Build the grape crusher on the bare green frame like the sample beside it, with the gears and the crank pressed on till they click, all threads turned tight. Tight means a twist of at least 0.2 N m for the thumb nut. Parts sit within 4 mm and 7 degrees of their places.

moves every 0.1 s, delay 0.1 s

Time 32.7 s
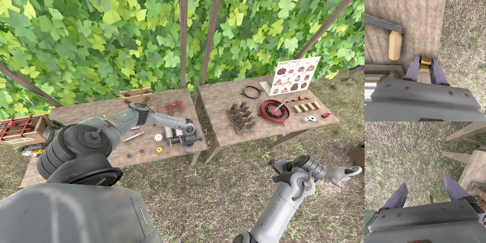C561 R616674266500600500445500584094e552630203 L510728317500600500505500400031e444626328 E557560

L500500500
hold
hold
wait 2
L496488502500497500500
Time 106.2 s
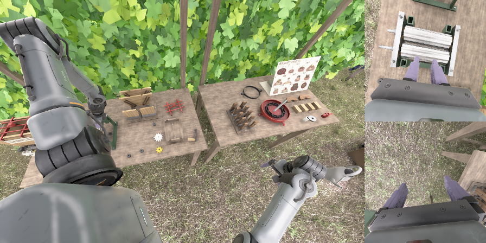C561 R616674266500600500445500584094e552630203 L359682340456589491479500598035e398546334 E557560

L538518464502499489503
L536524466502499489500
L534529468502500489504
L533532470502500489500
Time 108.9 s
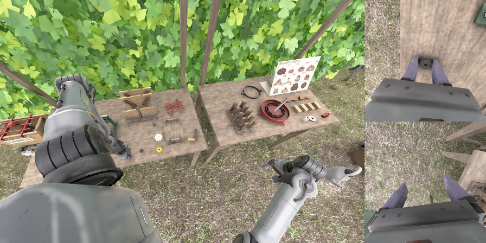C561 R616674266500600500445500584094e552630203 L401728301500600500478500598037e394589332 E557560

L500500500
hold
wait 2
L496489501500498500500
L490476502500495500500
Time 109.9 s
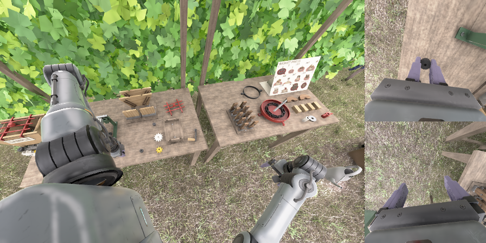C561 R616674266500600500445500584094e552630203 L394717303500600500466500594025e393575334 E557560

L462463507500481500500
L460465507500481500500
L458468508500481500500
L456470509500481500500
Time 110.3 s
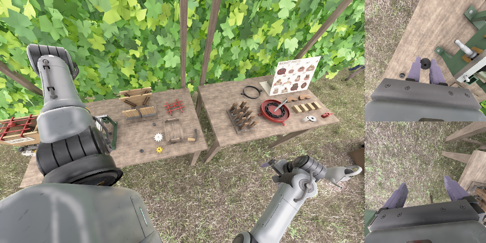C561 R616674266500600500445500584094e552630203 L376698306499600500438500578025e395561335 E557560

L454474508500481500500
L452478509500481500500
L450483509500481500500
L450488509501481500500
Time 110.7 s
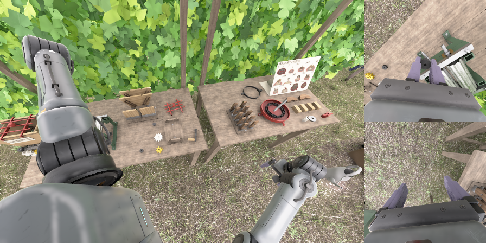C561 R616674266500600500445500584094e552630203 L358688309500600499420500560025e395558335 E557560

L453492508501482500500
L461496507500485500500
L476503505500491500500
L490509502
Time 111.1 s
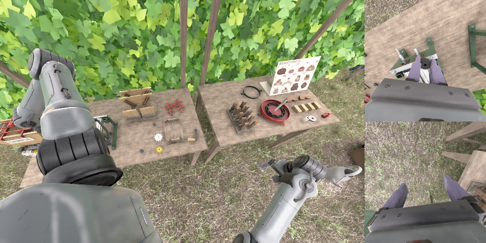C561 R616674266500600500445500584094e552630203 L335683313500600499406500533025e391568333 E557560

L497508500
hold
hold
hold
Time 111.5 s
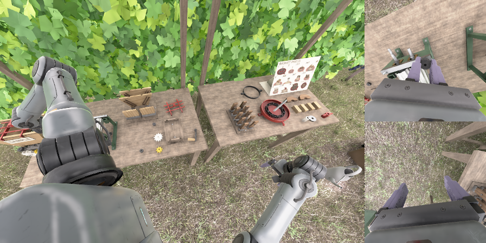C561 R616674266500600500445500584094e552630203 L333685314500600500405500531025e390572332 E557560

L501500500500499500500
hold
L500500501
hold
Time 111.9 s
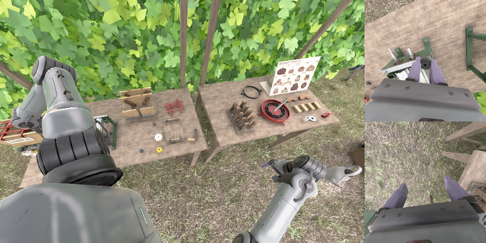C561 R616674266500600500445500584094e552630203 L333685314500600500405500530025e390572332 E557560

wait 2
L500501500
L500503500
L500505500
L500506500
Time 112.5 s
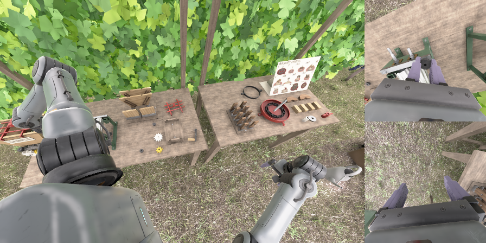C561 R616674266500600500445500584094e552630203 L333686314500600500405500530025e390572332 E557560

L500506500
L500505500
L500504500
hold
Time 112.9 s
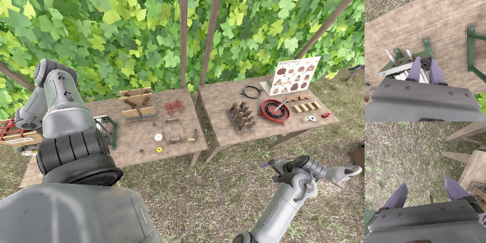C561 R616674266500600500445500584094e552630203 L333688314500600499405500530025e389574331 E557560

L500500500
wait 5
L500499500500524500504
L500499500500548500500
L500498500501556500500
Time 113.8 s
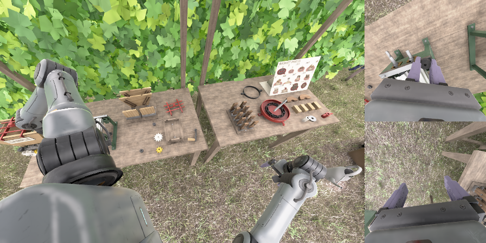C561 R616674266500600500445500584094e552630203 L333688314500600500410500543025e389574331 E557560

L500498500501557500500
L499498500500557500500
L499498501500557500500
L499498501500558500500
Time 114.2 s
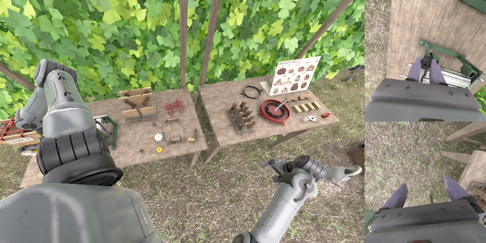C561 R616673266500600500445500584094e552630203 L333688314500600500474500596025e389574331 E557560

L499498501500558500500
L499498501501557500500
L500498501501557500500
L500498501500557500500
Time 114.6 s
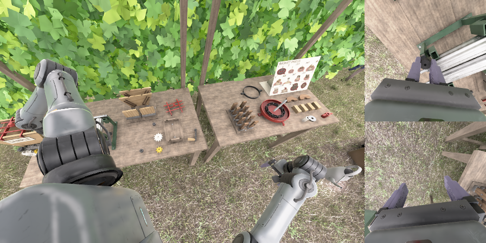C561 R616673266500600500445500584094e552630203 L333689314500600500548500588025e389574331 E557560

L500498501500553500510
L500498501500534500500
L500498502
L501498507
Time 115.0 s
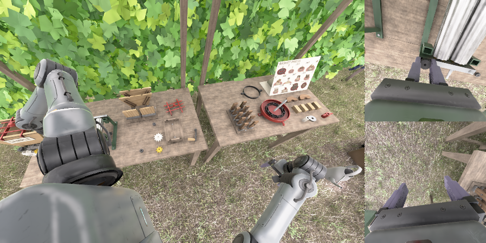C561 R616674266500600500445500584094e552630203 L333689314500600500596500528025e389574331 E557560

L502498514
L499501514500500500492
L494501510
L493500500
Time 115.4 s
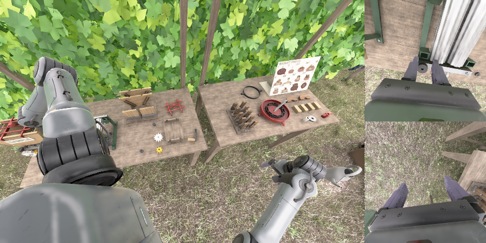C561 R616674266500600500445500584094e552630203 L333688318500600500597500523035e390573332 E557560

L495500489
L500501479
L503501471
L504501473
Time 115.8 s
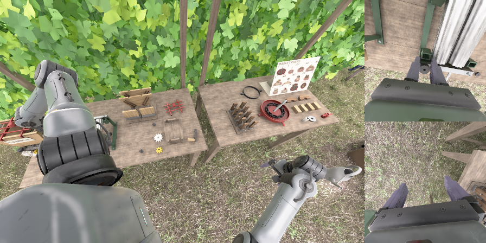C561 R616674266500600500445500584094e552630203 L331688317500600501597499523028e389575331 E557560

L505500482
L505499496
L504500510
L500500521
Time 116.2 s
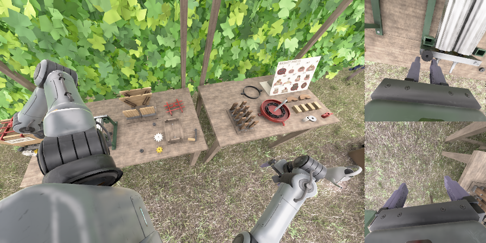C561 R616674266500600500445500584094e552630203 L334688309500600500597500523027e389574331 E557560

L498500527
L496500526501500499500
L495500518
L495500503
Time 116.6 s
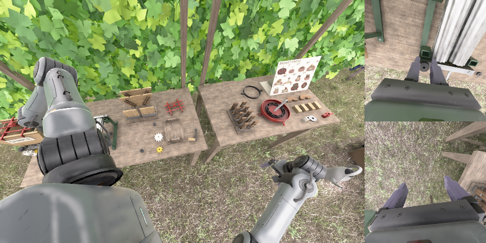C561 R616674266500600500445500584094e552630203 L332688317499600500597501524027e390573332 E557560

L495500489
L499501479
L503501472
L504500473
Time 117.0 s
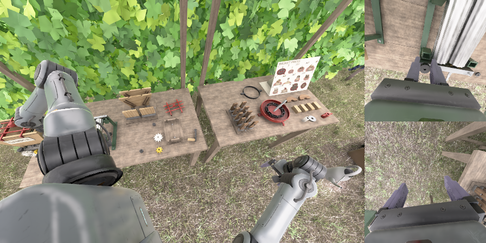C561 R616673266500600500445500584094e552630203 L332688316501600501597499524028e389575331 E557560

L505500482
L505500497
L505500512
L501500521
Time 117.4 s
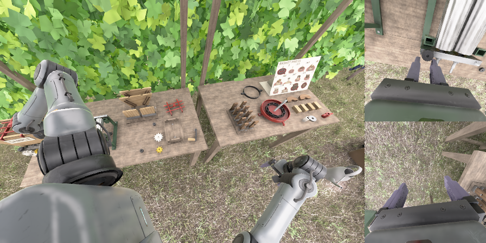C561 R616674266500600500445500584094e552630203 L334688309500600500597500524027e389574331 E557560

L497500527
L496500526
L494500518
L495500504
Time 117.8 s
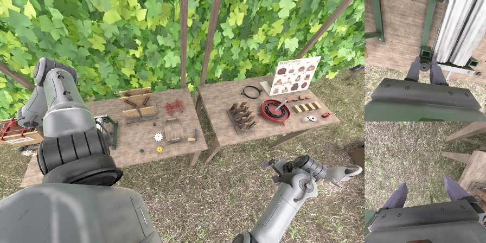C561 R616674266500600500445500584094e552630203 L332688317499600500597501524027e390573332 E557560

L496500489
L500500478
L502500473
L503500479
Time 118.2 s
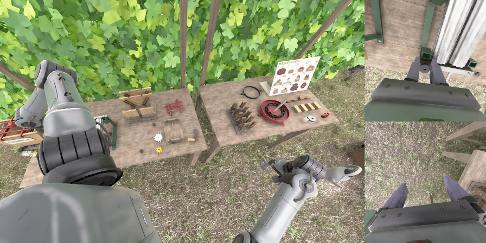C561 R616673266500600500445500584094e552630203 L332688315501600501597499524028e389575331 E557560

L504499489
L502499495
hold
hold
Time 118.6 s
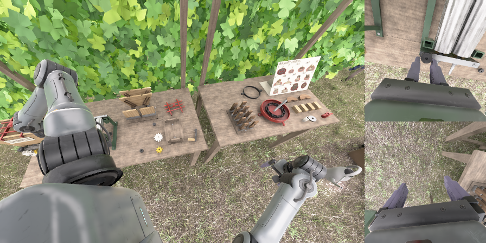C561 R616674266500600500445500584094e552630203 L334688310500600500597500524027e389574331 E557560

L503501503
L504501507
L501501516
L498501525
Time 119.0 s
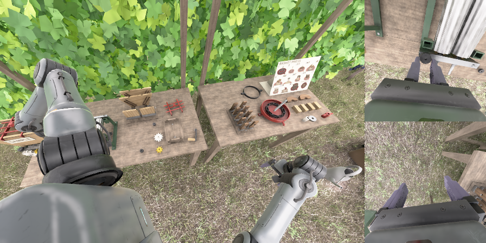C561 R616674266500600500445500584094e552630203 L334688311499600500597501524028e390573331 E557560

L496500525
L495500517
L495501503
L495500489
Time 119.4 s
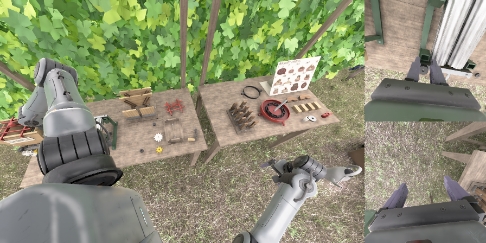C561 R616674266500600500445500584094e552630203 L332688319500600500597500524027e390574332 E557560

L499500479
L503500473
L504500473
L505499482
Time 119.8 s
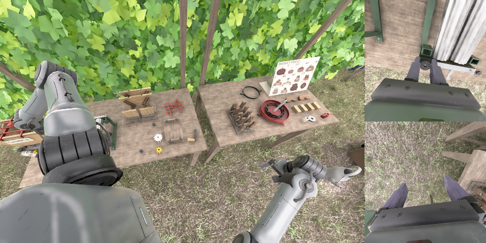C561 R616673266500600500445500584094e552630203 L332689313501600501597499524028e389576330 E557560

L505499497
L505500512
L501500521
L498500527
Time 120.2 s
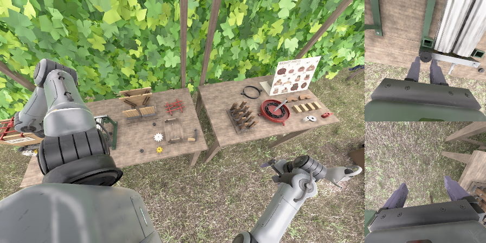C561 R616674266500600500445500584094e552630203 L334688310499600500597501524028e390574331 E557560

L496500526
L494500518
L495500504
L495500489
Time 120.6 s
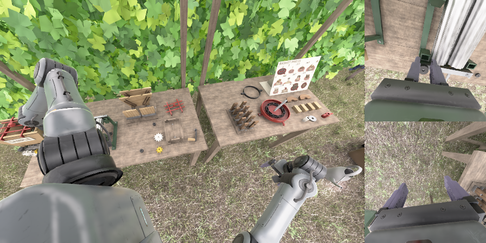C561 R616674266500600500445500584094e552630203 L332688319500600500597500524027e390574332 E557560

L500501479
L503500472
L504500474
L506500483
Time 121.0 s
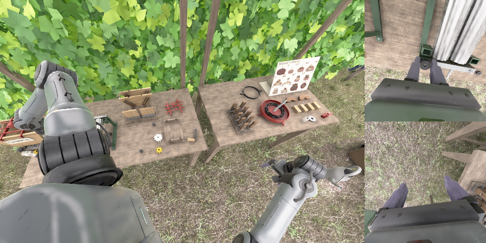C561 R616673266500600500445500584094e552630203 L332688312501600501597499524028e389575331 E557560

L505500496
L504500511
L500500521
L497500528
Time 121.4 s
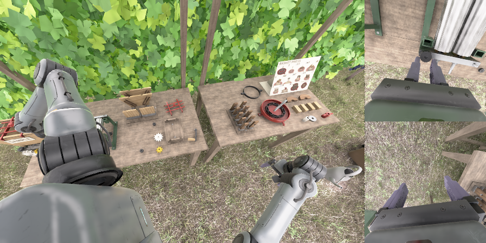C561 R616674266500600500445500584094e552630203 L334688310499600500597501524028e390574331 E557560

L496500526
L494500518
L495500504
L495500489
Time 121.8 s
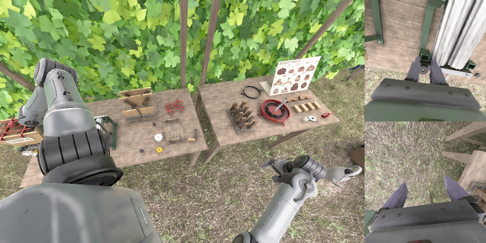C561 R616674266500600500445500584094e552630203 L332688319500600500597500524027e390574331 E557560

L500500485
L502500484
L502500489
L502500495499500500492
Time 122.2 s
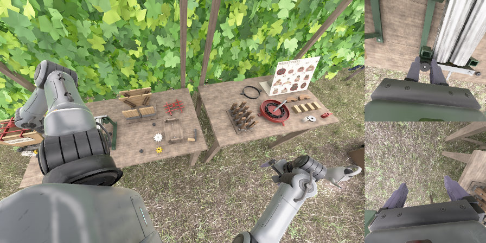C561 R616673266500600500445500584094e552630203 L332689315500600501597499524028e389575331 E557560

hold
hold
hold
hold
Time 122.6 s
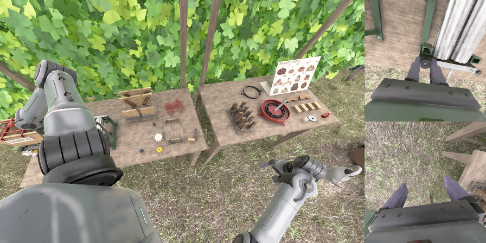C561 R616674266500600500445500584094e552630203 L333689314500600500597500524027e389575331 E557560

hold
L500499500500502500500
L500499500500514500493
L500499500500525500504
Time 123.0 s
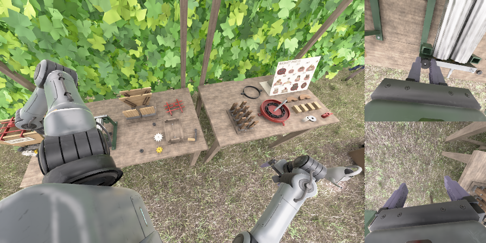C561 R616674266500600500445500584094e552630203 L333689314500600500597500523024e389575331 E557560

L500499500500529500500
L500499500500529500500
L500499500500527500500
L500499500500523500500
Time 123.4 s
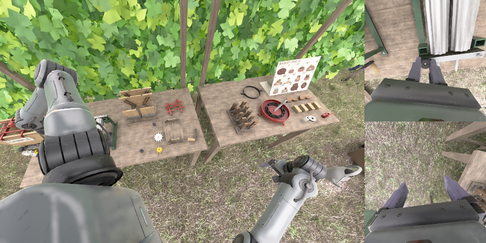C561 R616674266500600500445500584094e552630203 L333689314500600500599500483024e389574331 E557560

L500499500500514500500
hold
hold
hold
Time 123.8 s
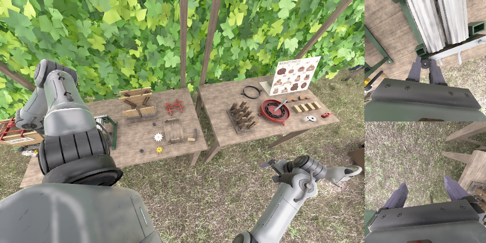C561 R616674266500600500445500584094e552630203 L333689314500600500593500464024e389574331 E557560

hold
hold
L499500500500511500500
L499500500500520500500
L500500500500524500500
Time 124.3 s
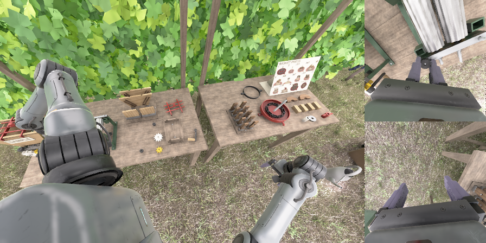C561 R616674266500600500445500584094e552630203 L333689314500600500589500455024e389574331 E557560

L500500500500523500500
L500500501500515500490
L500500500500507500500
hold
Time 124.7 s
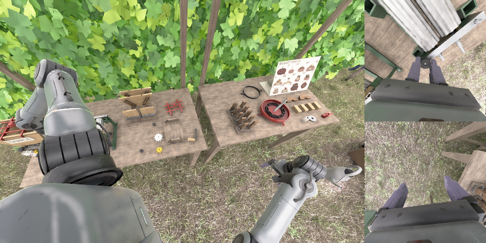C561 R616674266500600500445500584094e552630203 L333689314500600500576500435026e389574331 E557560

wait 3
L499500500500501500510
L499500500500501500507
hold
hold
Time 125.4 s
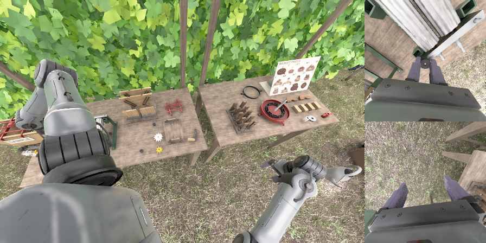C561 R616674266500600500445500584094e552630203 L333689314500600500575500434028e389574331 E557560

hold
hold
hold
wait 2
L503488500500497500500
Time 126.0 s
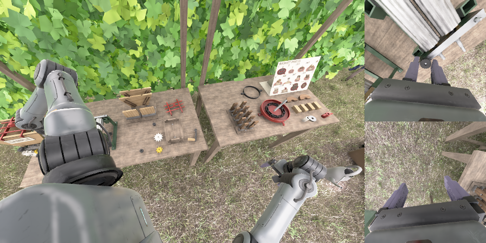C561 R616674266500600500445500584094e552630203 L332689314500600500575500433032e389574331 E557560

L508479500501493500503
L522481500501485500500
L538490498500477500500e513462507
L548496498499473500500e512461504
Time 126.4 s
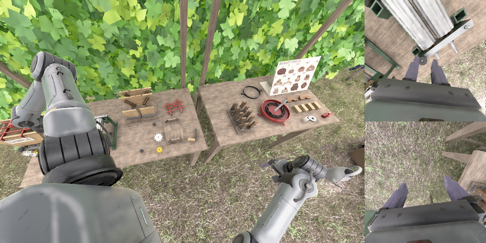C561 R616674266500600500445500584094e552630203 L337682314500600501582500443032e392567334 E557560

L550499498499472499500
L550500497500472500500
L551502498500472500504
L550506498499472500500
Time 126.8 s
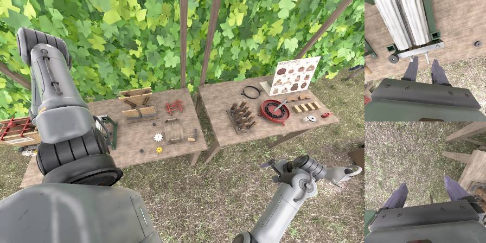C561 R616674266500600500445500584094e552630203 L359681313500600501598500482035e398552335 E557560

L549510498500472500500
L548516498500471500500
L546521498500471499504
L543526498500472500500
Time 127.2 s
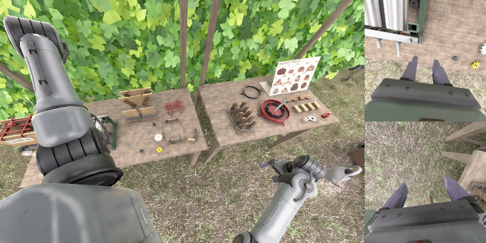C561 R616674266500600500445500584094e552630203 L378685312500600500598500519039e399546334 E557560

L541529498500472500500
L540530498500472500500
L540531498500472500503
L540532498500472500500
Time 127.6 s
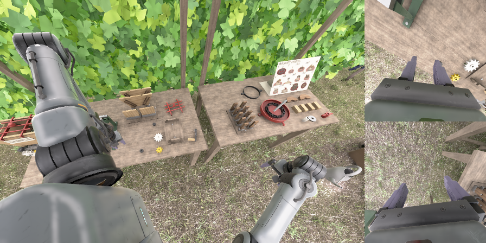C561 R616674266500600500445500584094e552630203 L399698311500600500578500563043e396556335 E557560

L539532499500473500500
L538530499500473500500
L536529498500475500500
L525525498500483500500
